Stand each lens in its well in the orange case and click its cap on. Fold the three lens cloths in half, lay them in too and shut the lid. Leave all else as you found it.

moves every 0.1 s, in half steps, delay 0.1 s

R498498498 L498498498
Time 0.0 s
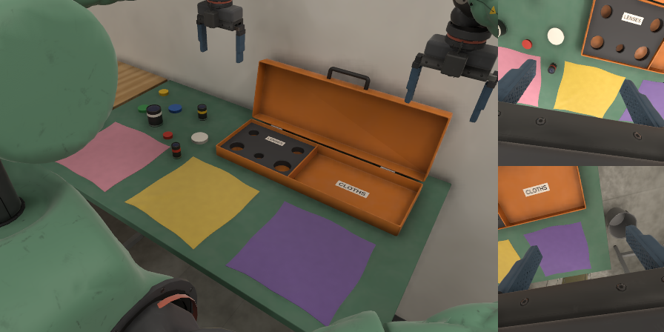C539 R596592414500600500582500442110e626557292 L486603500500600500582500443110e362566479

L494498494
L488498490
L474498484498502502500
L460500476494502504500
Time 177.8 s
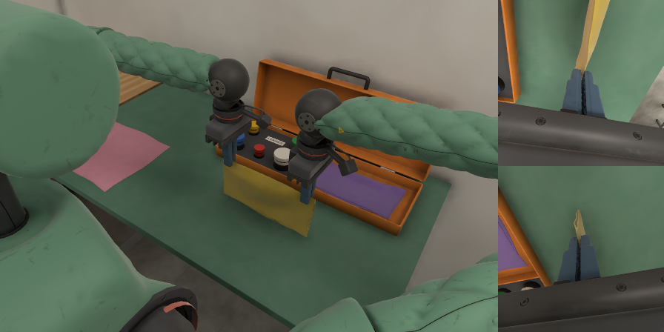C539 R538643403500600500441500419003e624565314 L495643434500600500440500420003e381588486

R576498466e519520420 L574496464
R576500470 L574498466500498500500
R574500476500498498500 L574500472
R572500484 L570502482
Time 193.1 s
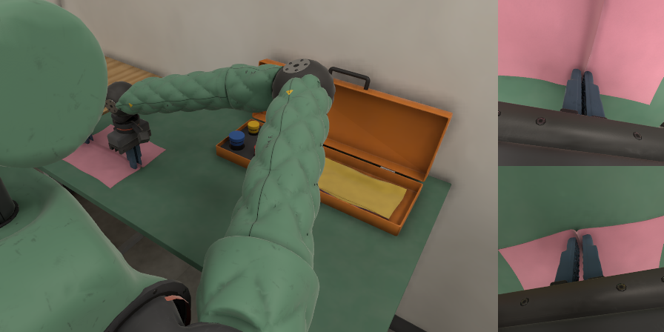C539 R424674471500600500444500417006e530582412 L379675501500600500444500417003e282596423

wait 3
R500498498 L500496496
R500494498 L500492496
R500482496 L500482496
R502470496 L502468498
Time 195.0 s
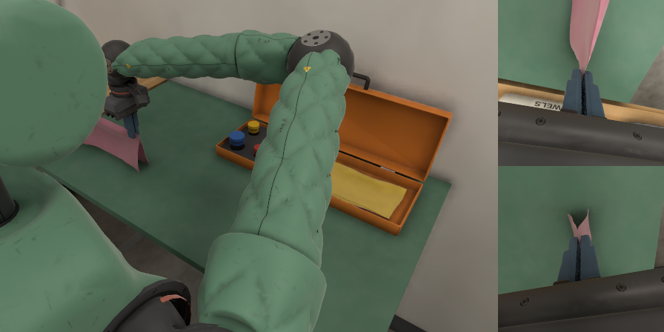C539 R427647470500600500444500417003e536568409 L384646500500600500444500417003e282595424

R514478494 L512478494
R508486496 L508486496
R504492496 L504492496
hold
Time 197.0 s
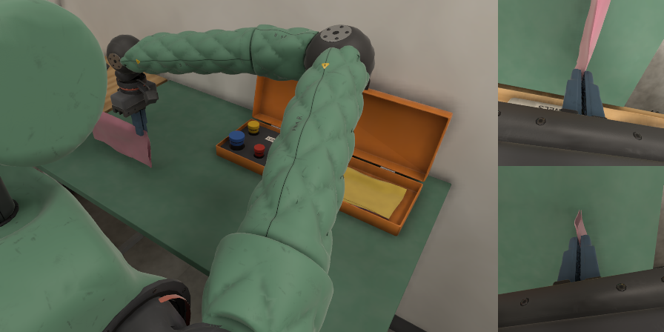C539 R435643466500600501443501418003e543565405 L391643496500600500444500417003e285595427

R570498458 L570496458
R576496454 L578496454
R576498452e564496466 L576496454
R576498452 L576498454
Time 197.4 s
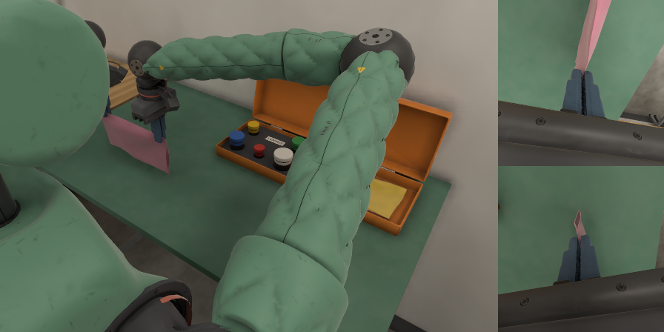C539 R449643458500600501443501418003e557563399 L406643488500600500444500417003e290595435

R576498454 L576498454
R578498454 L578498454
R578496454 L578496454
R576496454 L576496454
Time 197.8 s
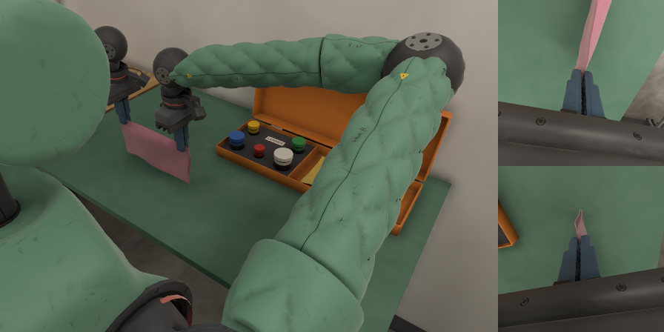C539 R465643449500600501443501418003e571562389 L421643479500600500444500417003e299595445

R574496454 L576496454
R574498454e558502450 L574498454e564484556
R576498454e558500446 L576498454
R576498452e560504442 L578496454
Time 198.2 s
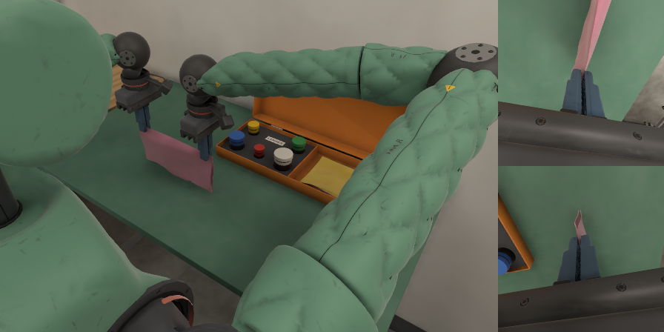C539 R480643440500600501443501418003e585561378 L436643470500600500444500417003e310595456

R578498452e558508440 L580498451
R576498454498502500500e554506440 L576498456
R576496454 L578496454500502500500
R574498454 L576496454
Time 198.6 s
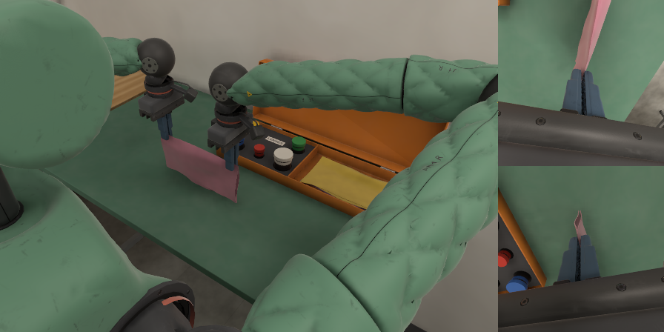C539 R496643431500600500443500418003e598560364 L453643461500600500444500417003e326593467

R576498454 L576498454
R576498454 L576498454e592496541
R576498454e548512426 L576496454
R576498454e544508424 L576496454
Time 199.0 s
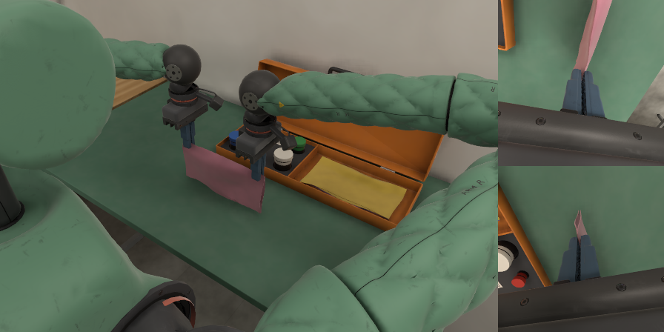C539 R512644422500600500443500418003e609562349 L468643452499600500443500418003e343592476

R576496454e542508422 L576496454
R574498454e539512420 L576500454
R576496454 L578496454
R576498454 L578498454
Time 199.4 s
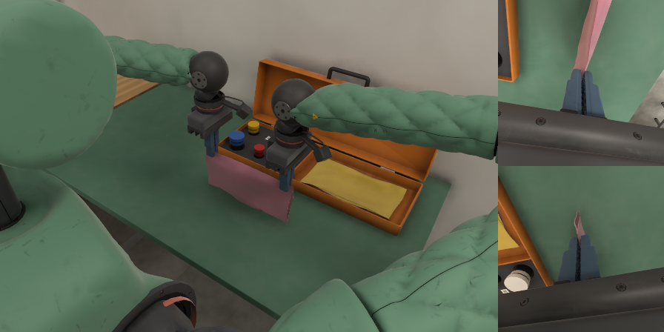C539 R527643413500600500443500418003e618563332 L484643444499600500443500418003e363590482

R576498454 L576496456
R574498454e527518416 L574498456
R576498454e525518412 L576498454
R574498456e521518414 L576498454
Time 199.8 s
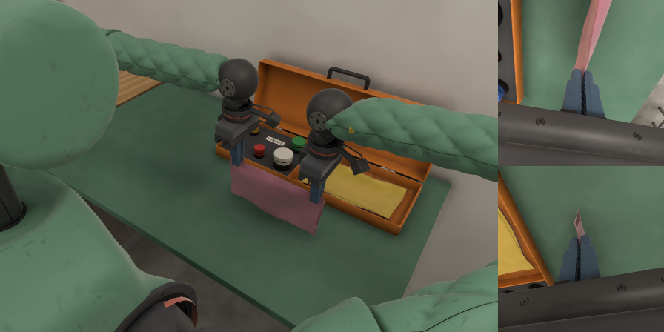C539 R543643404500600500443500418003e625566313 L500643435499600500443500418003e383590486

R574498456e517520416 L574498458
R574498462e515522420 L574498464
R574500470e512520430 L574500472
R570504486e508518450 L570504486
